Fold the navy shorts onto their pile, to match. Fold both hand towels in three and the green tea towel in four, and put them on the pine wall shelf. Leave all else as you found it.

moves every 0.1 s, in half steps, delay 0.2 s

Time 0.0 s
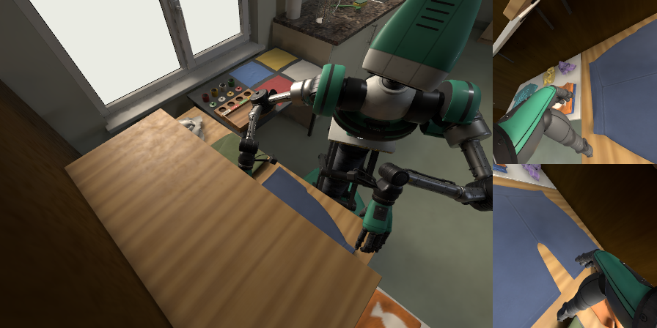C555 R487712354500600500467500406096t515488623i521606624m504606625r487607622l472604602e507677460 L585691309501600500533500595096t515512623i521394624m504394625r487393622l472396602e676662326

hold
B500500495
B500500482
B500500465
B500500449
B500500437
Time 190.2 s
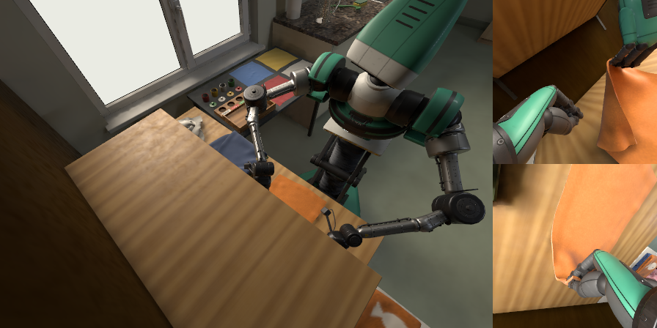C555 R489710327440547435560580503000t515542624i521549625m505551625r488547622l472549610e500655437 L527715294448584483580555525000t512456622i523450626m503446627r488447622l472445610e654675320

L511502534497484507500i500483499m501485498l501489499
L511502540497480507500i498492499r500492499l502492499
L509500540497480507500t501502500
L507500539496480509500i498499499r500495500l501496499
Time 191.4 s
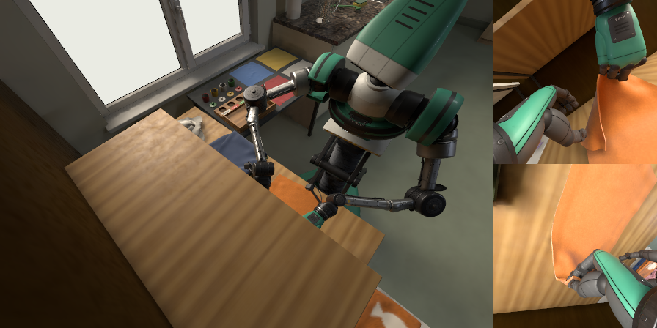C555 R489710327440547435560580503000t515542624i521549625m505551625r488547622l472549610e500655437 L529715312447573457556568547047t515484625i521422626m504422625r487422622l472420609e653704343

L489530524493478506500
L486532525493480506500
L488534521493482506500
L487530519493484506500
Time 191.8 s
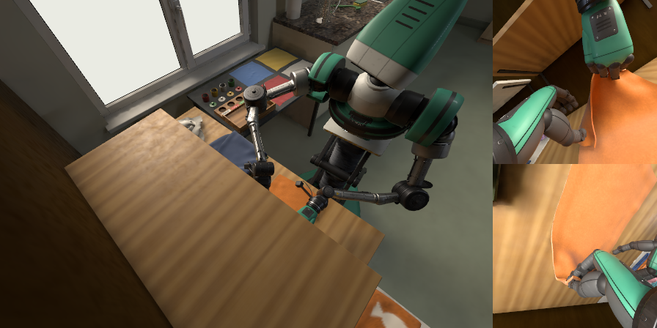C555 R489710327440547435560580503000t515542624i521549625m505551625r488547622l472549610e500655437 L527720316451569446546573551047t515484625i521422626m504422625r487422622l472420609e646709353

L491524514494486504500
L492516510497490503500
L496510505497494501500
hold
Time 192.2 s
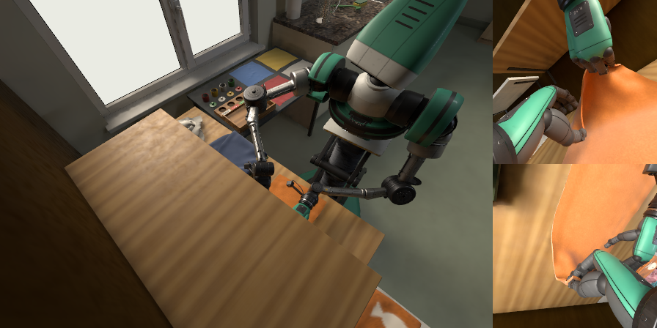C555 R489710327440547435560580503000t515542624i521549625m505551625r488547622l472549610e500655437 L525726319455564438537577553047t515484625i521422626m504422625r487422622l472420609e641711359

L500500500
hold
Lt500501500m500499500r500499500l500499500
R501500503 Lt500506500i500494500m500493500r500494500l500495500
R504500506 Lt500512500i500488500m500488500r500488500l501491500
R505500510 L500498500501502498500t500512500m500489500r500488500l501492500
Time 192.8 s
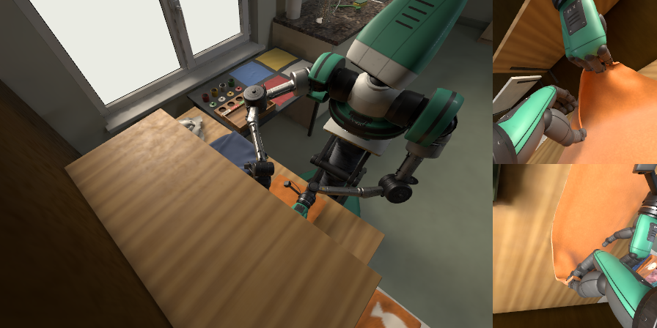C555 R489710327440547435560580503000t515542624i521550625m505551625r488547622l472549610e500655437 L524727320456564437536577553048t515485625i521422626m504422625r487421622l472419609e640711359

R508502514503500499500 L503498499
R510502519503500497500 L503498499502504501500l500496499
R511502521503500497500 L503500499502504501500i500499500
R511502523503500497500 L501500498503504499500
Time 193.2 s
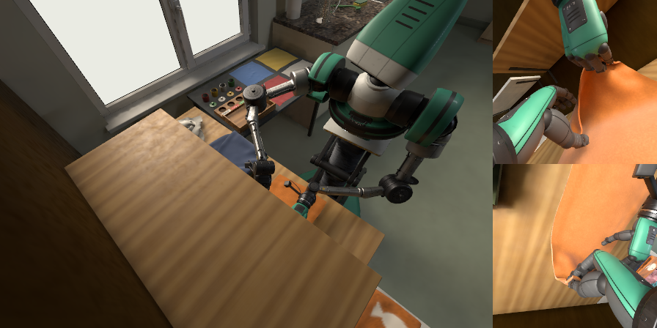C555 R490710329441548436560580504000t515542624i521549625m505551625r488547622l472549610e499655439 L524727320456564437537577552071t515497625i521410626m504410625r487409622l473410609e641711359

R511502521503500497500 L501498498501504498500
R511502521503500497500 L501498496
R511502521503500497500 L501498496500504500500
R511504521503500497500 L501500496503504499500
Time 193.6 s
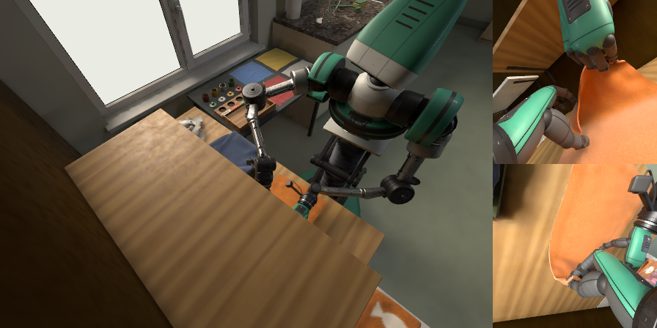C555 R493711334442551437562578505000t515542624i521549625m505551625r488547622l472549610e499655443 L524727319454565439539576552073t515498625i521410626m504410625r487408622l473408608e642711358

R511504523503500497500
R511502523504500495500 L503498499501504498500
R511502521504500495500 L503498499
R511502521503500497500 L503498497500504500500
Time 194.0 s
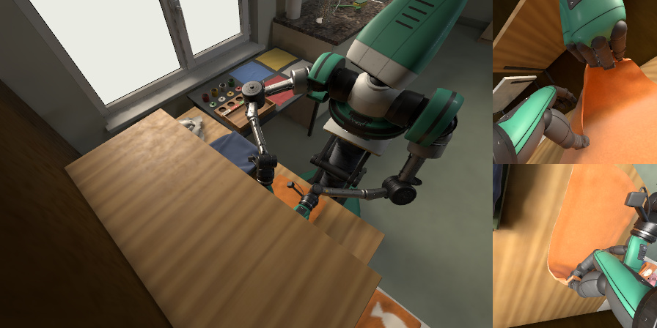C555 R495712338443554438564577507000t515542624i521549625m505551625r488547622l472549610e498655446 L525727319454566441541575552073t515498625i521410626m504410625r487408622l473408608e643711357

R511504521505500498500 L501500496502504501500
R511502521e498492512 L501498496
R510502519503500497500 L501498498501504498500
R507500515
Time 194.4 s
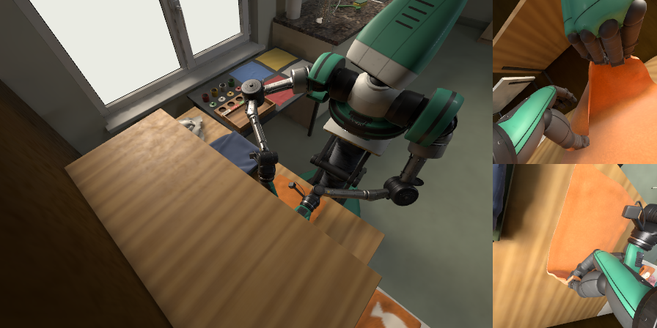C555 R498713343444557440566575510000t515542624i521549625m505551625r488547622l472549610e498655449 L525727318452567443543574551073t515498625i521410626m504410625r487408622l473408608e644710356

R505502510
R502500505503500499500
R501500503
hold
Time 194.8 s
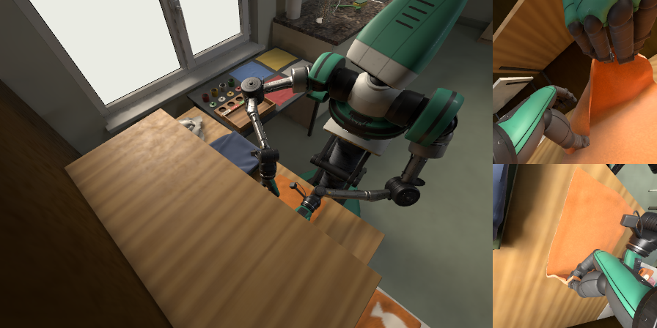C555 R498713345445558440567574510000t515542624i521549625m505551625r488547622l472549610e497654450 L525727318452567444544574551073t515498625i521410626m504410625r487408622l473408608e645710355

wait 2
L500500504500502500500t500498500i500503500m500504500r500503500l500504501
L498502510t500497500i500504500m500505500r500504500l500505501
L496504518500504500500t500497500r500504500l499505501e501498496
L493504523500506500500t500496500i500504500m500504500r500505500l499501499
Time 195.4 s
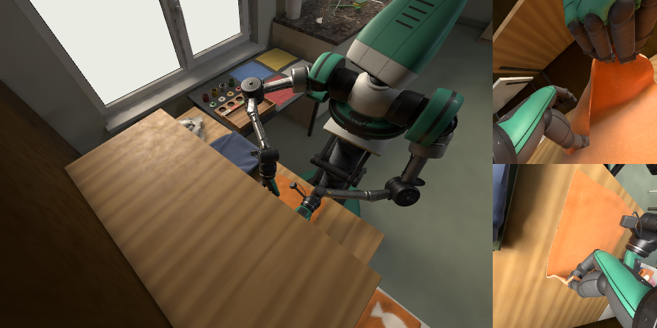C555 R498713346445559441567573511000t515542624i521549625m505551625r488547622l472549610e497654450 L525727319451567444544574551070t515497625i521411626m504412625r487410622l473411609e645710355

L491504524500508500500i500504500r500505500l499498499
L491506524500508500500t500496500l499497498
L491506518500510500500t500496500l499497498
L493504512500510500500i500501500m500502500r500505500l499501498
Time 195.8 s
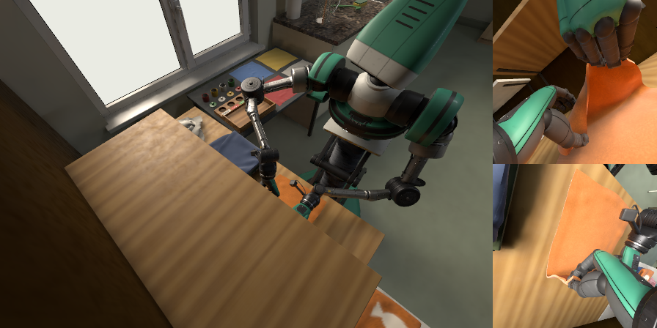C555 R499713346445559441567573511000t515542624i521549625m505551625r488547622l472549610e497654450 L523728323449567446546574549062t515493625i521416626m504416625r487416622l473417611e645710355

L494502504t501489499i500506499m500505499r500506500l499503498
L496500500501504503500t500499500i500501500m500501500r500501500l499497498
L494500493i500499500m500499500r500496500
L490500488500500500500
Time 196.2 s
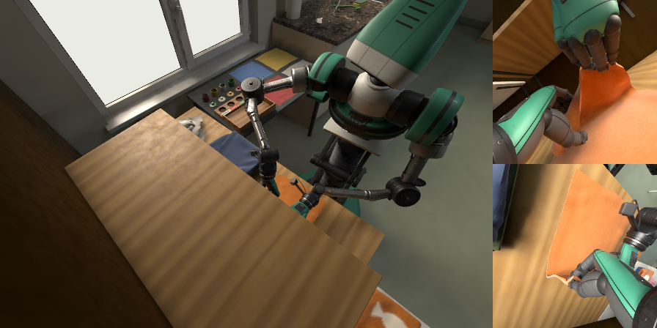C555 R499713346445559441567573511000t515542624i521549625m505551625r488547622l472549610e497654450 L522729325446567449549574546051t515486624i521420625m504420625r487421622l473420610e645710355

L485498484
L482498480
L480498480
L482498480
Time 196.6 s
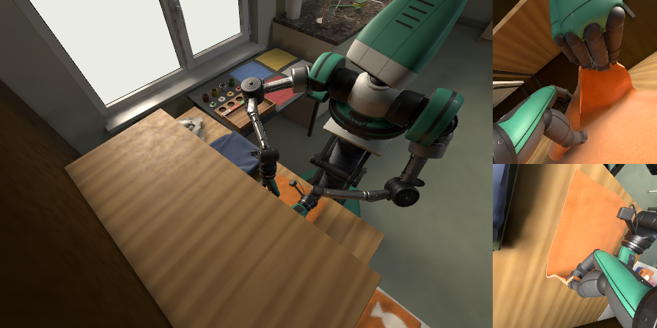C555 R499713346445559441567573511000t515542624i521549625m505551625r488547622l472549610e497654450 L519729322446567449549574546056t515489625i521417625m504418625r487416622l472414609e642709354

L485498484
L490498488
L493500495
L499500497
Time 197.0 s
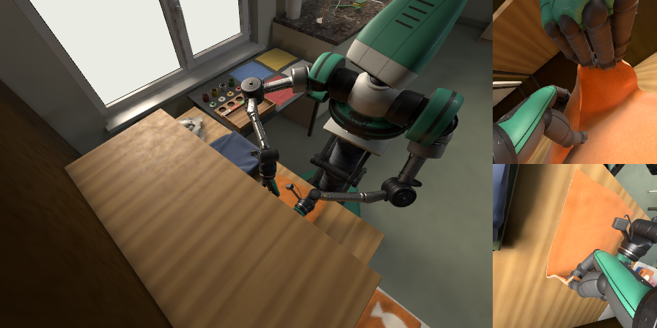C555 R499713346445559441567573511000t515542624i521549625m505551625r488547622l472549610e497654450 L516728319446567449549574546056t515489625i521417625m504418625r487416622l472414609e639708353

hold
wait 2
L502500501t500497500i500503500m500503500r500503500l500504500
L504502501t500495500i500505500m500505500r500505500l500506500
L506502502
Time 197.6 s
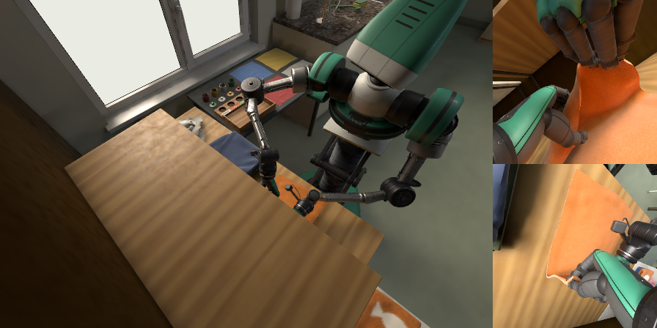C555 R499713346445559441567573511000t515542624i521549625m505551625r488547622l472549610e497654450 L516729318446567449549574546054t515488625i521419625m504419625r487418622l472417609e639708353

L506502502t500496500i500505500m500505500r500505500l500506500
L506500502t500496500i500505500m500505500r500505500l500506500
L504500501t500496500i500505500m500505500r500505500l501506500
L504500501t500496500i500505500m499505500r500506500l501506500
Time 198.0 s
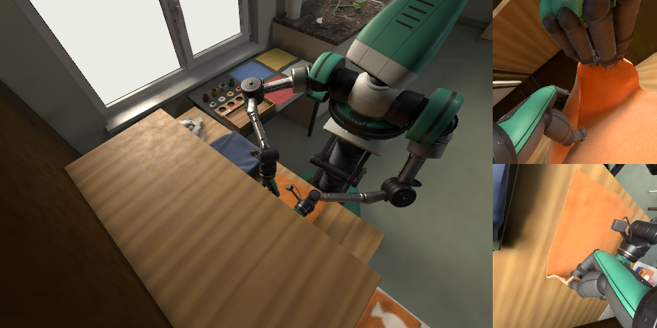C555 R499713346445559441567573511000t515542624i521549625m505551625r488547622l472549610e497654450 L517729319446567449549574546044t515483625i521424626m505425625r487423622l472423609e640708353

L506502500t500495500i500505500m499505500r500506500l500506500
Lt500495500i500506500m500505500r500506500l500505500
L506500500t500495500i500506500m500505500r500506500l500505500
L504500501t500495500i500506500m500505500r500506500l500505500
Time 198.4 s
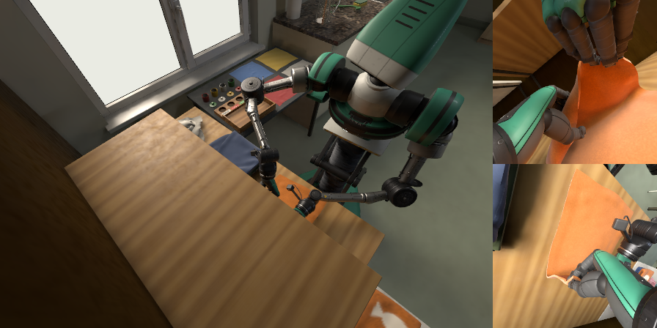C555 R499713346445559441567573511000t515542624i521549625m505551625r488547622l472549610e497654450 L517729319446567449549574546032t515478625i521431626m504431625r487430622l472431609e641708354

L506502502t500494500i500506500m500505500r500506500l500505500
L504502501t500494500i500506500m500505500r500506500l500505500
L506502500t500494500i500506500m500505500r500506500l500505500
Lt500494500i500506500m500505500r500506500l500505500
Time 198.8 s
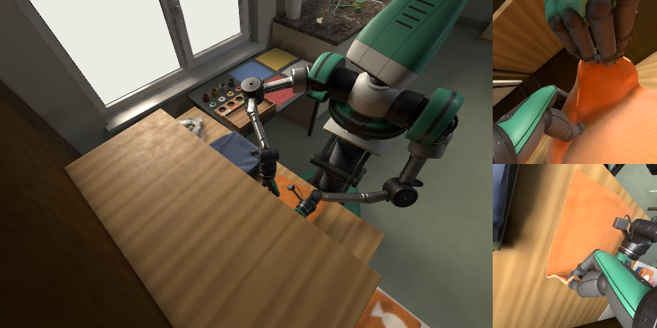C555 R499713346445559441567573511000t515542624i521549625m505551625r488547622l472549610e497654450 L518730319446567449549574546019t515471625i521438626m504437625r487438622l472436609e642709354

L506500502t500494500i500506500m500505500r500506500l500505500
L506500502t500494500i500506500m500505500r500506500l500505500
L506502502t500494500i500506500m500505500r500506500l500505500
L504502501t500494500i500507499m500505500r500506499l500505500
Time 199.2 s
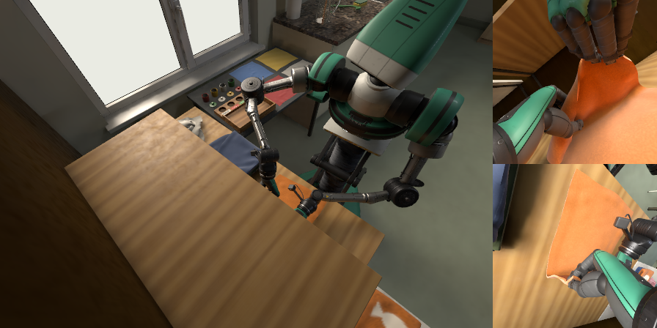C555 R499713346445559441567573511000t515542624i521549625m505551625r488547622l472549610e497654450 L519730319446567449549574546006t515465625i521445626m504443626r487445622l472443609e643709354

L504500501t499493499i500507498m500506499r500506499l500505500
L506500500t499491499m500506500l500505500
Lt500496499i500504499m500506500
L504502500t501488496i499507497m500503498
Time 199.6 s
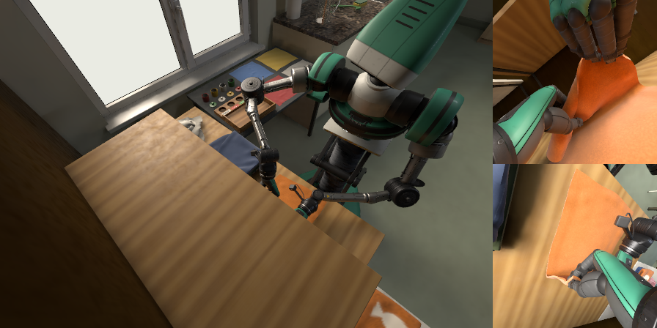C555 R499713346445559441567573511000t515542624i521549625m505551625r488547622l472549610e497654450 L520730319446567449549574546000t515463626i522448626m504448626r487452621l472449609e643709354

L502500501t503470487i498517493m501508495
Lt506455475i497525488m502511493
Lt507452470i497528485m502513492
hold
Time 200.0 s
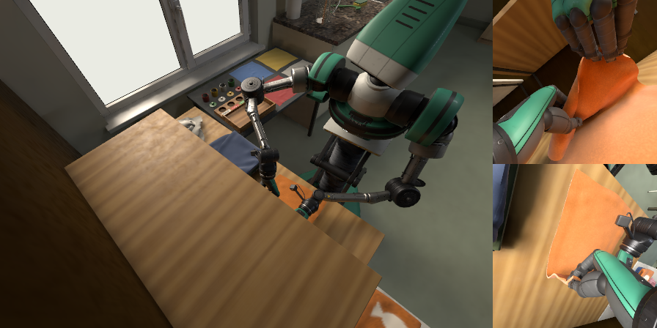C555 R499713346445559441567573511000t515542624i521549625m505551625r488547622l472549610e497654450 L521730319446567449549574546000t514461625i518448626m505449626r487453621l472451609e644709354

hold
Lt507454471
Lt507455472m503512494
hold
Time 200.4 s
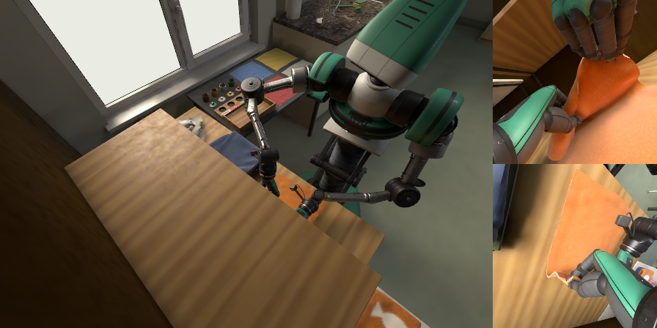C555 R499713346445559441567573511000t515542624i521549625m505551625r488547622l472549610e497654450 L521730319446567449549574546000t515458624i522449626m502450625r487453621l472451609e644709354

L500500500m502512493
hold
Li495527486
hold
hold
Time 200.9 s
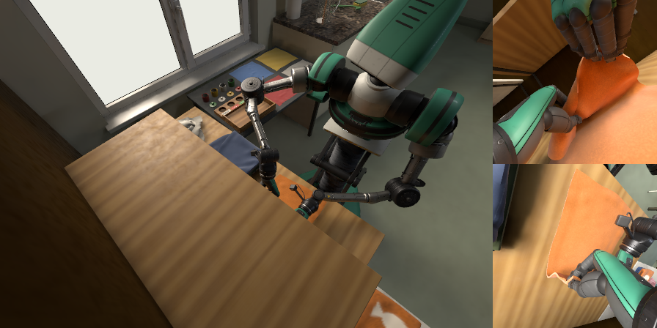C555 R499713346445559441567573511000t515542624i521549625m505551625r488547622l472549610e497654450 L521731319446567449549574546000t515458624i523449626m507450625r487453621l472451609e644709354

hold
L500494500e502496490
L503486499e502494488
L503478497
R501498503 L504472500
R500500504501500498500 L506468500
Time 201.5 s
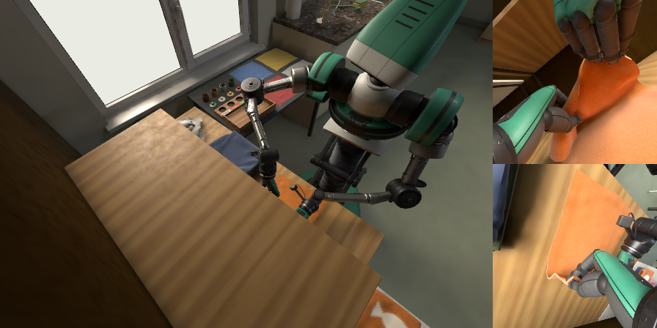C555 R498713346445559441567573511000t515542624i521549625m505551625r488547622l472549610e497654450 L521728319446567449549574546000t515458624i523449626m507450625r487453621l472451609e644708352

L507464498498502499500
R499500502501500498500 L510466497498500499500
R499500504501500498500 L511468498
R500500504503500499500 L516472502503498499500
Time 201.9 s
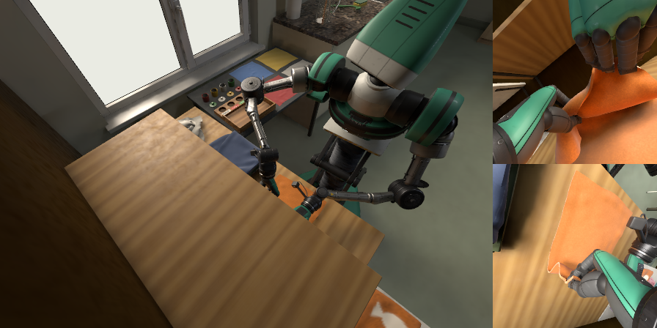C555 R499713346446559441568573511000t515542624i521549625m505551625r488547622l472549610e497654451 L522722319446567449549574545000t515458624i523449626m507450625r487453621l472451609e646708350

R502500507503500499500 L519474505503498499500
R502500505 L522478508503496497500
R502500507501500498500 L522482510
R502500505 L520486510501496498500
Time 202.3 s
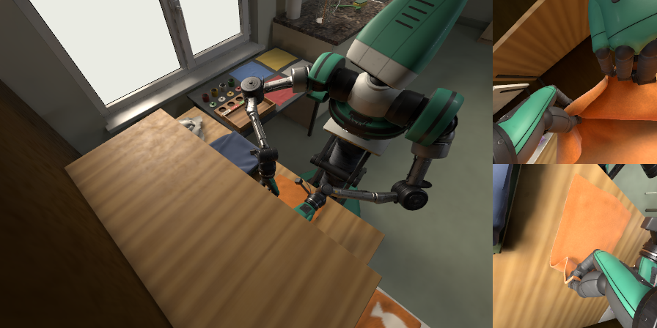C555 R499713347446561441568572512000t515542625i521549625m505551625r488547622l472549610e497654451 L526716320448568449549573547000t515458624i523449626m507450625r487453621l472451609e649707350

L515490506
hold
hold
R499500502
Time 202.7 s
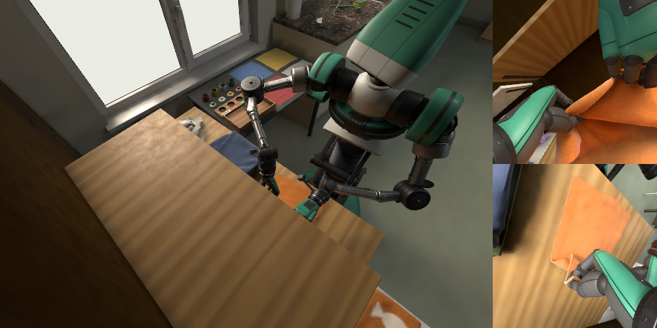C555 R499713348447561441569572512000t515542625i521549625m505551625r488547622l472549610e497654452 L529715321449569448549573548000t515458624i523449626m507450625r487453621l472451609e651708350

hold
hold
R500498500503500499500 L496502499
L491506495
R498496499503500499500 L484510492502500501500
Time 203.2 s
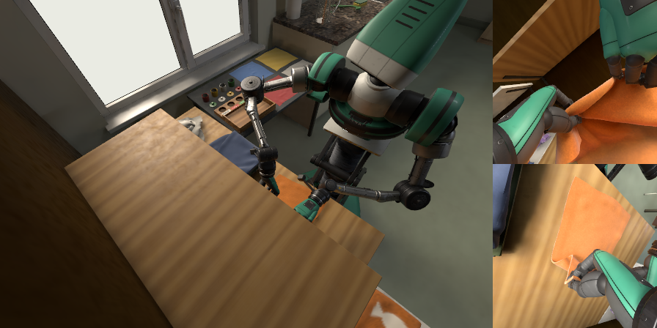C555 R499713348447562442569571512000t515542625i521549625m505551625r488547622l472549610e497654452 L529715321449569448549573548000t515458624i523449626m507450625r487453621l472451609e650708350

R497496501503500497500 L480514490
R497496503505500498500 L483516494
R500500504506500496500 L488520498499500502500e489500502
R504508508506500496500 L494524504499498502500e494502504
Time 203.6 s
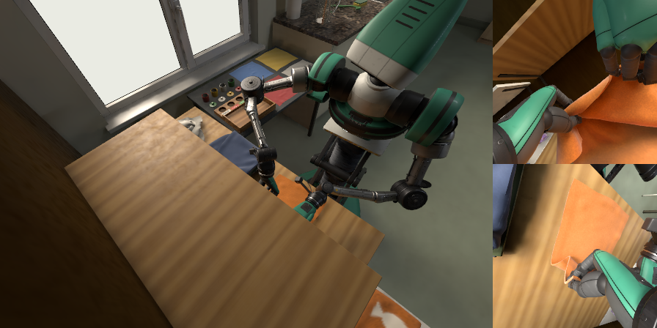C555 R498713348448564443570570514000t515541625i521549625m505551625r488547622l472549610e497654451 L525718319449569449549572549000t515458624i523449626m507450625r487453621l472451609e647708351

R508516512506500496500 L499524508499496502500
R513526518506500496500 L505526510499496502500
R516530521504500495500 L506526513
R516530521504500495500 L508524512497498501500
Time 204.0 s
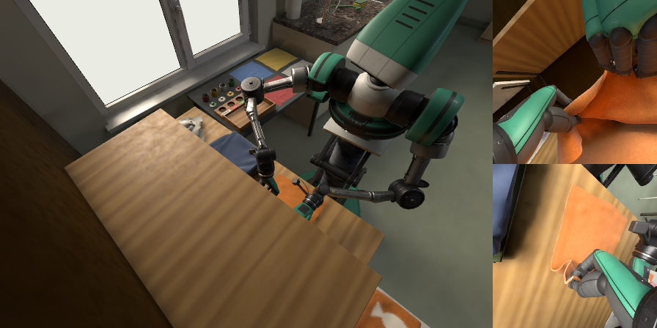C555 R500716351450567446572567516000t515541625i521549625m505551625r488547622l472549610e497655451 L525723320449568447547573550000t515458624i523449626m507450625r487453621l472451609e646709352

R516528521504500495500 L508520512
R516528519506500496500 L508518512500498500500
R515528518506500496500 L507516511
R513526516504500495500 L508516512
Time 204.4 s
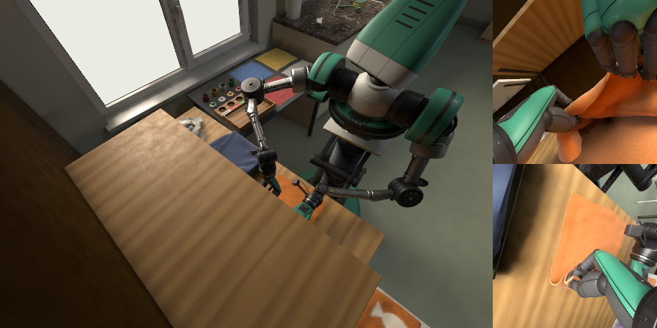C555 R503723355452570448574564518000t515541625i521549625m505551625r488547622l472549610e497657453 L526727323449567446546574549000t515458624i523449626m507450625r487453621l472451609e647710355

R513526516504500495500 L509516510
R513522516503500497500 L509512510
R511520515503500497500 L507508509
R508516512503500497500 L506506507
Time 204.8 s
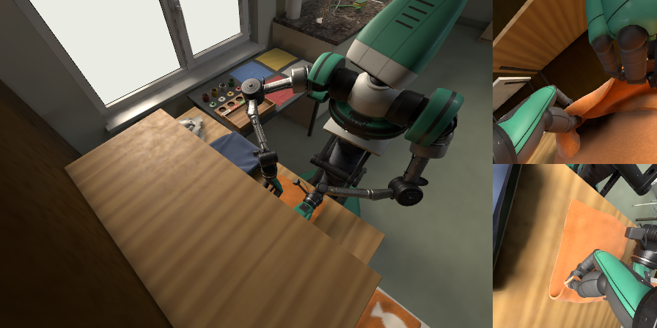C555 R506728358454573450576562520000t515541625i521549625m505551625r488547622l472549610e498659454 L528730325450568446546574550000t515458624i523449626m507450625r487453621l472451609e649711356

R506512507 L504506506
L503502503
hold
hold
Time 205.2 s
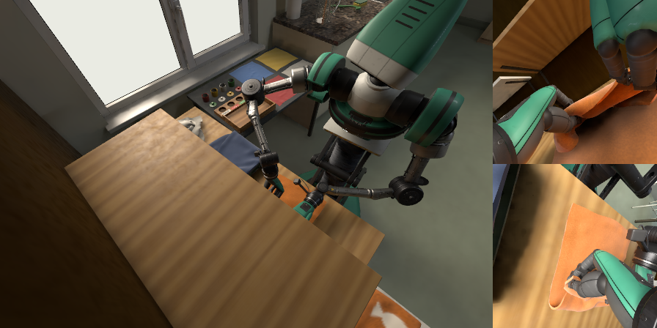C555 R507731360455574451577561521000t515541625i521549625m505551625r488547622l472549610e498659455 L529731326450568446546574550000t515458624i523449626m507450625r487453621l472451609e650711357

hold
Lt505461476i496523488m498510494r500498501l500498501
L499498497t502485492i498504497m498496499r499487502l498489502
Lt500516500i499482500m498479500r499477502l499478501
L497496497t500527500i500477500m500474501r500476500l499474500
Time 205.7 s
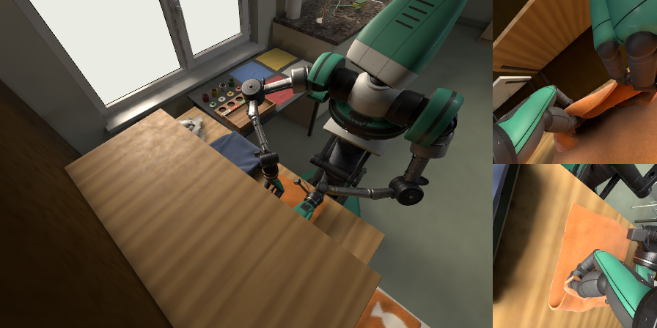C555 R507731360455574451577561521000t515541625i521549625m505551625r488547622l472549610e498659455 L529731326450568446546574550000t515458624i522448626m504449625r487450622l471448610e650711357

L497494497t501531501i499478499m500476500r501484499l502481498
L498494495t500518500i499485499m500488500r501490499
L498494495t500505500i499494500m500497500r501494499l502495499
L496494494i500498500
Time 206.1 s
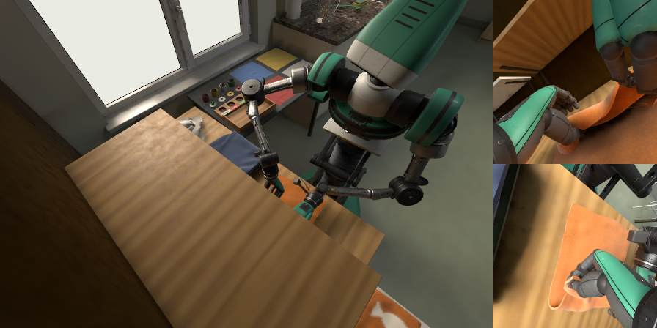C555 R507731360455574451577561521000t515541625i521549625m505551625r488547622l472549610e498659455 L528730325450568446546574550048t515485624i521424625m504421625r487426622l472422609e649711356

L496494494497500501500i500501500
L496494494
L498494495
L498494495
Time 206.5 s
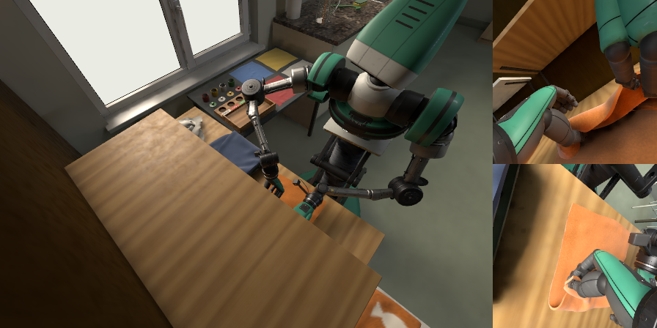C555 R507731360455574451577561521000t515541625i521549625m505551625r488547622l472549610e498659455 L527729324449567446546574549047t515485625i521422625m504422626r488422621l473419609e648711356

L498494495
L497494497500498500500
L497496497
hold
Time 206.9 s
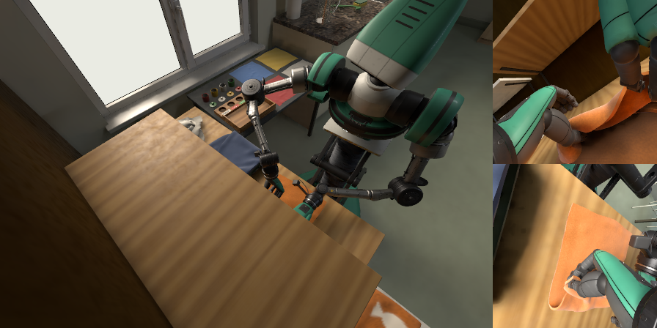C555 R507731360455574451577561521000t515541625i521549625m505551625r488547622l472549610e498659455 L527728323450567445545574549047t515485625i521422625m504422626r488422621l473419609e648711356

hold
L500498500
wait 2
L501498498
L500500496
L499500491
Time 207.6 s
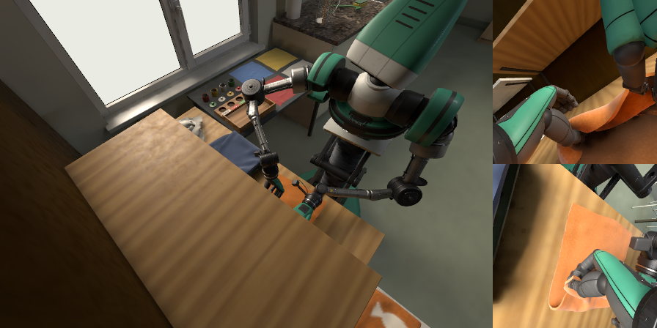C555 R507731360455574451577561521000t515541625i521549625m505551625r488547622l472549610e498659455 L527728322450567445545574549047t515485625i521422625m504422626r488422621l473419609e647711356

L500500487
L504500484500502500500
L506502485
L509500486
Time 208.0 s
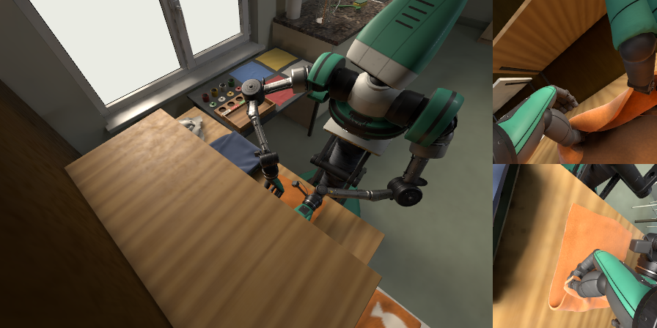C555 R507731360455574451577561521000t515541625i521549625m505551625r488547622l472549610e498659455 L527728320450567445545574549047t515485625i521422625m504422626r488422621l473419609e648710355

L511500489e509494488
L512498490
L512498490
L514498490
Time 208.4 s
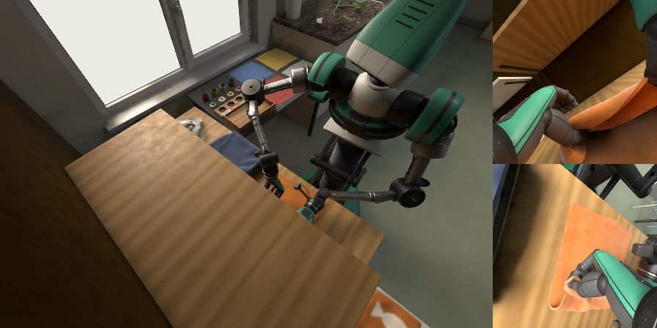C555 R507731360455574451577561521000t515541625i521549625m505551625r488547622l472549610e498659455 L529728318449567446546574549047t515485625i521422625m504422626r488422621l473419609e650709353

L514498492
L514498492
L513498494
L512498496
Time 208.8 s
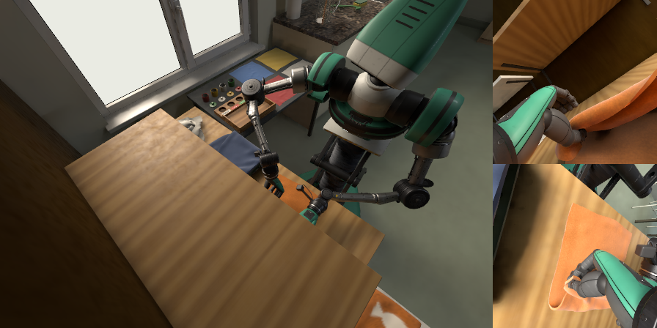C555 R507731360455574451577561521000t515541625i521549625m505551625r488547622l472549610e498659455 L531728316449567446546574549047t515485625i521422625m504422626r488422621l473419609e652709352

L509498499
L504500500
hold
hold
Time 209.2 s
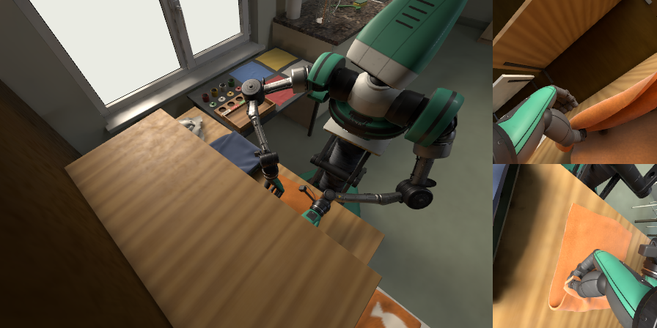C555 R507731360455574451577561521000t515541625i521549625m505551625r488547622l472549610e498659455 L533728315449567446546574549047t515485625i521422625m504422626r488422621l473419609e654709351

L500498500
Lt500497500i500503500m500503500r500502500l500502500
L502498501t500495500i500505500m500505500r500505500l500504500
L505500504t500495500m500505500l500504500
L505500504t500495500i500505500m500505500r500505500l500504500
L505500504t500496500i500505500m500506500r500505500l500504500
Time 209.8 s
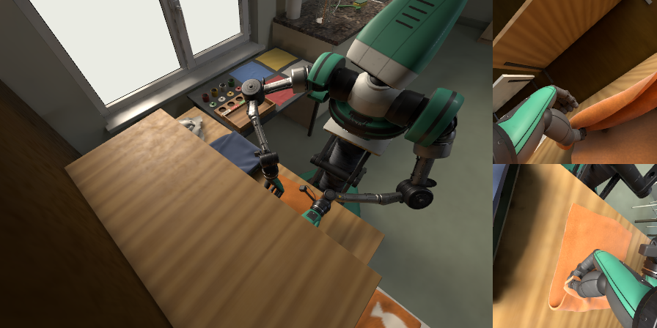C555 R507731360455574451577561521000t515541625i521549625m505551625r488547622l472549610e498659455 L534728316449567446546574549039t515481625i521427625m504426626r488426621l473423609e655709351

L505498504t500496500i500505500m500506500r500505500l500504500
L505500504t499496500i500505500m500506500r500505500l500504500
L505500504t499495500i500505500m500506500r500505500l500505500
L505500504t500495500i500505500m500506500r499505500l500505500
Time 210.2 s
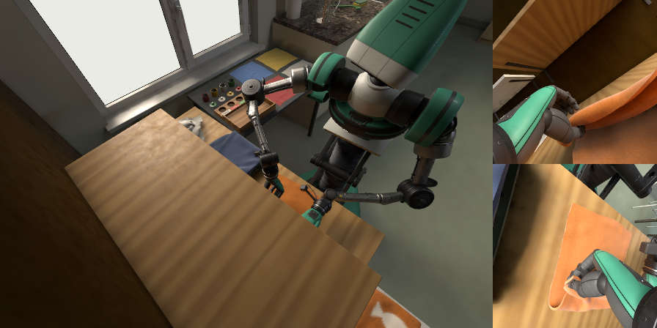C555 R507731360455574451577561521000t515541625i521549625m505551625r488547622l472549610e498659455 L534728316449567446546574549029t515476625i521432625m504433626r488431621l473427609e655709352

L505498504t500495500i500505500m500506500r499505500l500505500
L505500504t500495500i500505500m500506500r500505500l500505500
L505500504t500495500i500505500m500506500r500505500l500505500
L505500504t500495500i500505500m500506500r500505500l500505500
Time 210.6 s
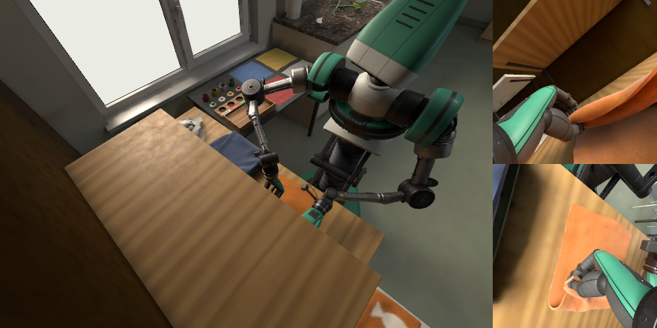C555 R507731360455574451577561521000t515541625i521549625m505551625r488547622l472549610e498659455 L536728317449567446546574549014t515470625i521439625m504441626r487438622l472434609e656709352

L505498504t500494500i500505500m500506500r500505500l500505500
L505498504t500494500i500505500m500506500r500505500l500505500
L505500504t500494500i500505500m500506500r500505500l500506500
L505500504t500494500i500506500m500506500r500505500l500506500
